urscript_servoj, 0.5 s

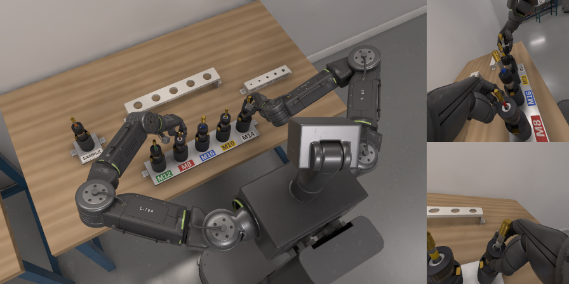R joints 101 47 -120 137 34 -80 149, 463 -133 150, 26 36 -90, 79 -61 -1, 28, tips 5 19 103, 22 58 105, 6 61 106, -8 36 47, -18 35 43. L joints 97 54 -109 105 120 -44 -26, 475 134 153, -23 -11 -97, -43 90 0, 0, tips 6 -45 97, 27 -52 106, 5 -49 105, -8 -36 47, -18 -35 42. Torso joints 774. Base. Camera -79 367 1284, 38 -26 -89, -48 -87 5
servoj([1.7613, 0.8163, -2.0970, 2.3916, 0.5906, -1.4010, 2.6034]) # right
rq_move(166) # right
set_thumb([0.005, 0.019, 0.103]) # right
set_index([0.022, 0.058, 0.105]) # right
set_middle([0.006, 0.061, 0.106]) # right
set_ring([-0.008, 0.036, 0.047]) # right
set_little([-0.018, 0.035, 0.043]) # right
servoj([1.6843, 0.9505, -1.9089, 1.8318, 2.0872, -0.7756, -0.4461]) # left
rq_move(255) # left
set_thumb([0.006, -0.045, 0.097]) # left
set_index([0.027, -0.052, 0.106]) # left
set_middle([0.005, -0.049, 0.105]) # left
set_ring([-0.008, -0.036, 0.047]) # left
set_little([-0.018, -0.035, 0.042]) # left
set_torso([0.774])
set_base([0.000, 0.000, 0.0000])

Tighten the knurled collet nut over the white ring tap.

servoj([1.7776, 0.8030, -2.1112, 2.3907, 0.6011, -1.4005, 2.6182]) # right
rq_move(214) # right
set_thumb([0.024, 0.049, 0.091]) # right
set_index([0.018, 0.040, 0.099]) # right
set_middle([0.005, 0.041, 0.098]) # right
set_ring([-0.009, 0.036, 0.047]) # right
servoj([1.6814, 0.9557, -1.9055, 1.8329, 2.0898, -0.7800, -0.4493]) # left
rq_move(254) # left
set_thumb([0.015, -0.058, 0.090]) # left
set_index([0.017, -0.032, 0.098]) # left
set_middle([0.004, -0.032, 0.096]) # left
set_ring([-0.009, -0.035, 0.047]) # left
set_little([-0.018, -0.034, 0.043]) # left
